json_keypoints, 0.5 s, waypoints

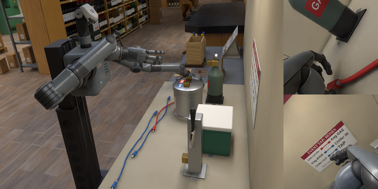R 436 -123 512, 53 82 -23, 82 -56 -13, 96, tips 17 -13 122, 29 106 123, 6 107 125, -18 107 121. L 691 545 16, 35 23 -91, -89 38 -25, 18, tips 17 -23 108, 26 -70 109, 6 -44 75, -13 -40 67. Base. Camera 611 -1353 872, -18 89 -42, 98 16 -9
{"right": {"points": [372.6, -221.5, 540.1, 388.7, -90.7, 519.9, 483.4, -156.1, 505.1], "thumb": [16.8, -12.7, 121.9], "index": [29.1, 106.0, 123.5], "middle": [5.6, 107.0, 124.6], "ring": [-18.0, 106.8, 121.1]}, "left": {"points": [648.8, 517.8, 125.4, 673.9, 552.0, 11.6, 707.8, 537.7, 21.1], "thumb": [17.2, -22.5, 107.7], "index": [26.1, -69.8, 108.9], "middle": [5.6, -44.1, 74.7], "ring": [-13.1, -40.1, 66.7]}, "base": [0.0, 0.0, 0.000]}

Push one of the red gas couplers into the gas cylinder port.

{"right": {"points": [372.0, -222.2, 540.6, 388.1, -91.4, 520.4, 482.8, -156.7, 505.7]}, "left": {"points": [648.1, 517.2, 112.1, 673.5, 551.4, -1.7, 706.9, 537.4, 7.7], "thumb": [17.1, -22.1, 108.2], "index": [25.8, -69.7, 109.1], "middle": [5.6, -44.1, 74.9], "ring": [-13.4, -40.8, 65.9]}}
